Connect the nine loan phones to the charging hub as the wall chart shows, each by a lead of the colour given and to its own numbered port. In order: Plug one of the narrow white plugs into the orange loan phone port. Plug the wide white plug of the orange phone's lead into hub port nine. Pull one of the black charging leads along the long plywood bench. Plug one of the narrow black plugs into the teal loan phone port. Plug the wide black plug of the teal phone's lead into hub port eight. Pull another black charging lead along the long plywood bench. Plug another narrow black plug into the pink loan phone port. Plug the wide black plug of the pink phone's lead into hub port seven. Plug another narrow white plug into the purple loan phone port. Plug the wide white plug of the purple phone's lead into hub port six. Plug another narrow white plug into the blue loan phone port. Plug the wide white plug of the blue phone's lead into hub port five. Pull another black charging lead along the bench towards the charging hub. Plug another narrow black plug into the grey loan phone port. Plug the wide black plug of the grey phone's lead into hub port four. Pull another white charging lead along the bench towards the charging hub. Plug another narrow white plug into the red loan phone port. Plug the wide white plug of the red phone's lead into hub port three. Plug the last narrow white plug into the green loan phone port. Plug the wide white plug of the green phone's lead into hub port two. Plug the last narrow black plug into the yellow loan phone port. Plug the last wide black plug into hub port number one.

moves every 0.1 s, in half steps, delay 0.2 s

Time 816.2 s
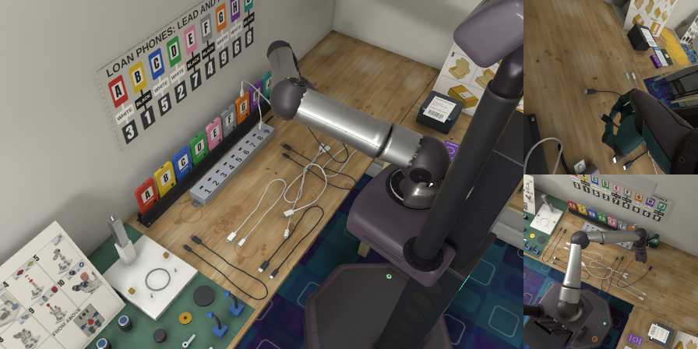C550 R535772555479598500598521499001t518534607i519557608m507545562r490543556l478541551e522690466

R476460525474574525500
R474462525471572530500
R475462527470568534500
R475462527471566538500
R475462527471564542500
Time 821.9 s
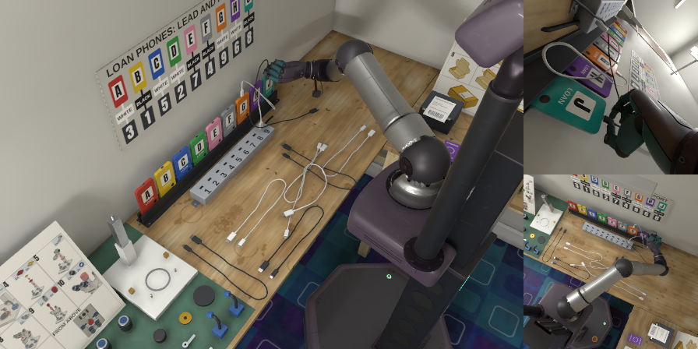C550 R509753583416497555446491416001t515535607i518557609m507545562r490543556l478541551e567695514

hold
hold
R501502496t505514493i503486490
R499498496500500500500t502505498i501495497
R499496496t500499500i500501500
R500496498500500498500t500496501i499503500
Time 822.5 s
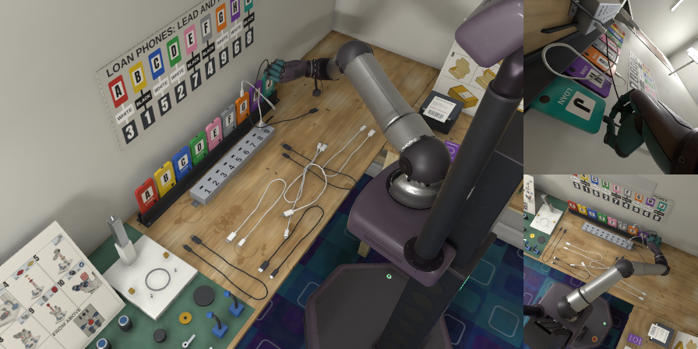C550 R509753583415497553447490415001t515535607i519557609m507545562r490543556l478541551e568696514

R498486500495502487500t500494501i499505500
R497478505488504472500t501494500i499508499m500499505r500498503l501499503
R495472505484506460500t502498499i500505499m500499506r500499503
R495476507483508456500m500500507r500498506l501498506
R497482505487506466500i500499500m499500506r500499503l500499503
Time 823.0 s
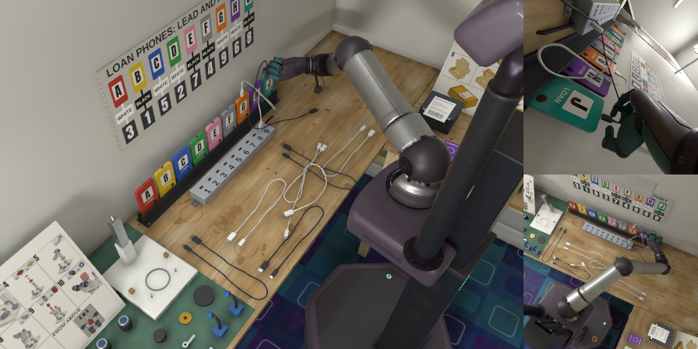C550 R509752584416507554446492416010t516528607i518564608m507544565r490542557l478541552e566692513

Rt501501500m499500505
R500494500497502493500r500500502l500500502
Rm500500502
R500498498r500500502
Rr500500502l501500502
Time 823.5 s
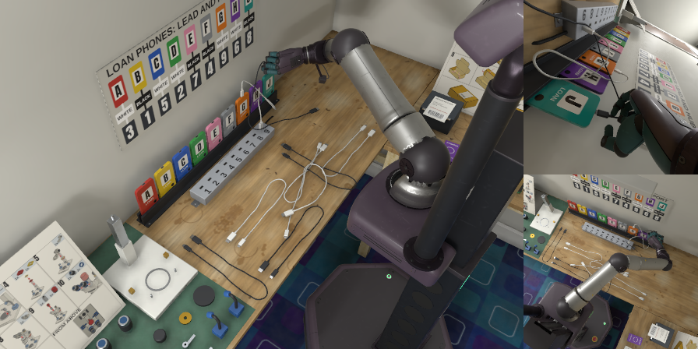C550 R508750585421526555442496419009t518529607i518564608m506544573r490541562l478539557e562683508

Rr500500502
hold
R499500496r500499501
Rr500499501
hold
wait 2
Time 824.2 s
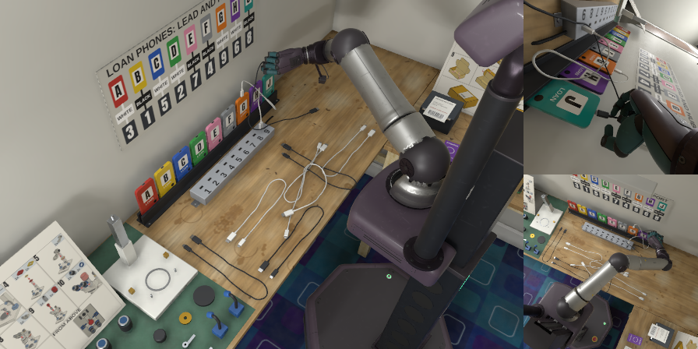C550 R508750584421526555442496419009t518530607i518564608m506544574r490540566l479539559e562683508

Rt500501500i500499500
R497498494496500503500t500505500i501495500
R494498489494500503500
R494498489491500506500i501495500
R497498493491500506500i500495500
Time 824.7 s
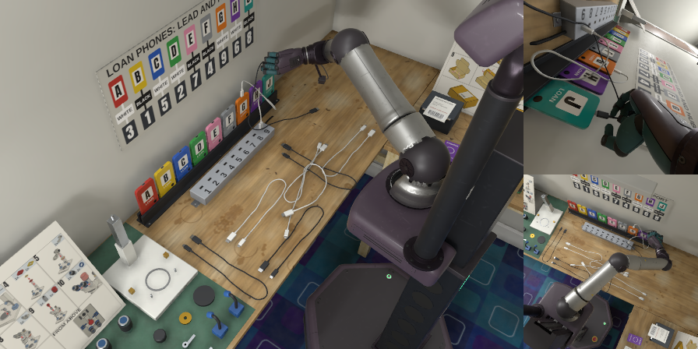C550 R507750584421526555442495419005t518532607i518562608m506544574r490540566l479539559e562683508

R500500498489500508500t500501500i500495500
R502500500489500508500t500496500i500495500
R509500504489500508500t500496500i501495500
R516500509491500508500i501495499
R514504510i501495499
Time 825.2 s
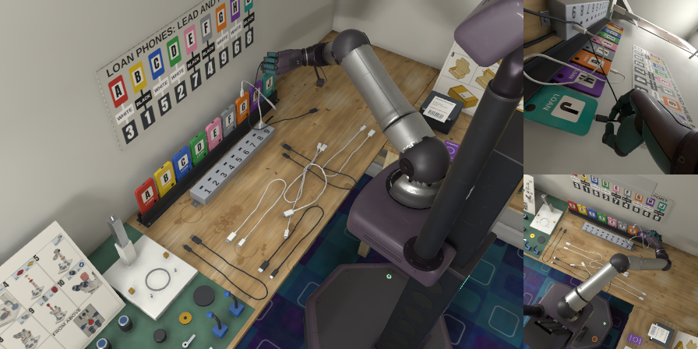C550 R507750583419526553442487419001t518533607i519555608m506544574r490540566l479539559e563684509

R509508504496500503500i501495498
R502510502t500502499i500498499
R502512502t500505498i500496497m500500498r500500498l500500499
R502514500t501507497i501494496m500500497r500500497l501500497
R501516496m500500497
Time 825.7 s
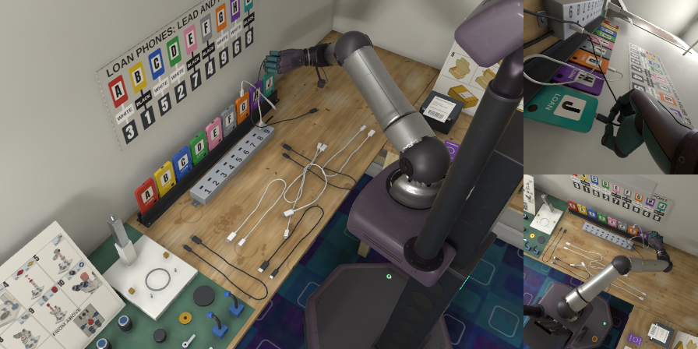C550 R508751584419525552443482420001t518532606i519552608m506544574r490540566l479539559e565687511

R501518496t501505498i502493496m500500497r500500497l501501497
R504520497t501505499i501493497m500500497r500500497
R504518497m500500497l500500498
Rt503505498m500500497r500500497l500500498
R504508499t503506498m500500497l500500498
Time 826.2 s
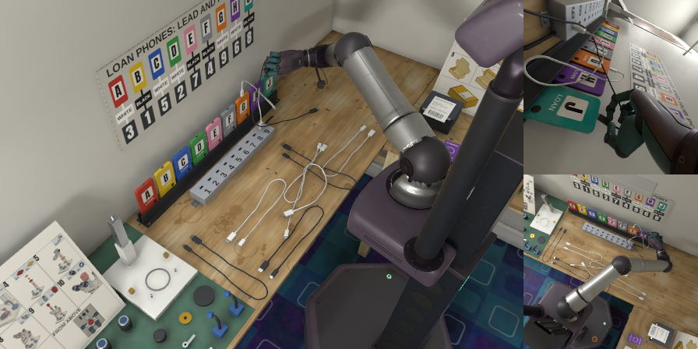C550 R508752584419525552443482420000t515536605i524549607m506544569r490540561l479540555e565688511

R502502500m500500497r500501497l500501498
R504500499
Rm500501498r500501498l500501498
Rm500501498r500501499
Rl500501499
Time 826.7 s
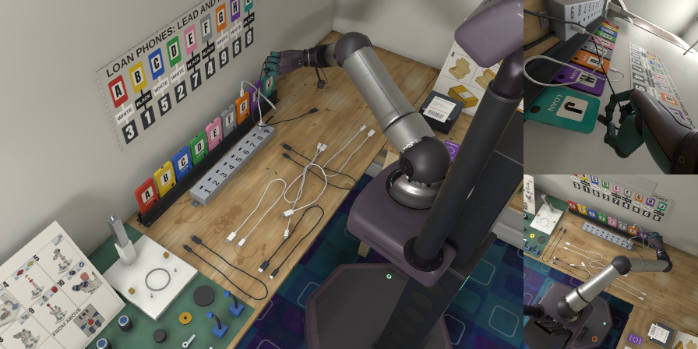C550 R508752584419525552443482420000t515535606i524549608m506544565r490541558l479541552e565687511

Ri497494496r499501499
Rr499501499
R502502498r500501499
R502500498i501495496m500500501r500501500
R502498498t502502499i500502499m500498503r500499504l501498502
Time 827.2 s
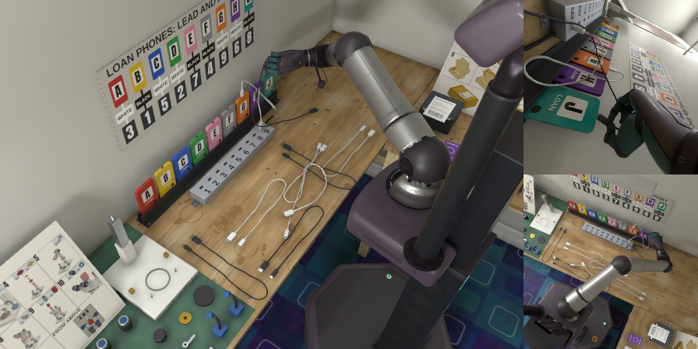C550 R508752585419525552443482420000t515536606i519549608m506545563r490542556l478542551e565687511

Rt502498501i498510500m500500506r500498508l500499504
Rt502496502i498512501m500499508l500498505
R500498498t502495502i498511501m500499505
R502496498t502496500i499505500m500499504r500500502l500500502
Ri500501500m500500502r500500502l501500502
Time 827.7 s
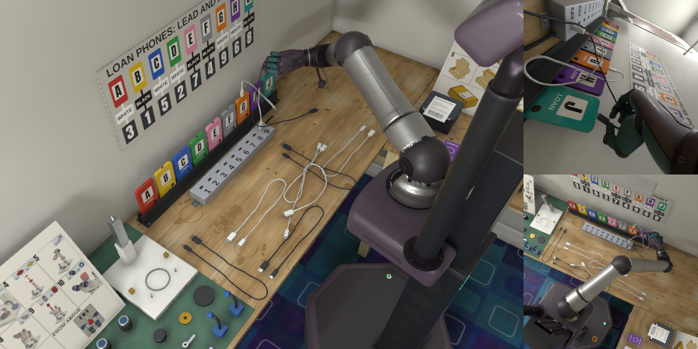C550 R509752585419525553443482420003t516533607i518560608m506544570r490540563l478540556e565687511

R502496498t502499499m500500502r500500502
Rt502500499m500501502l500500502
Rt501501500l500500502
Rt500502500
Rt499502500
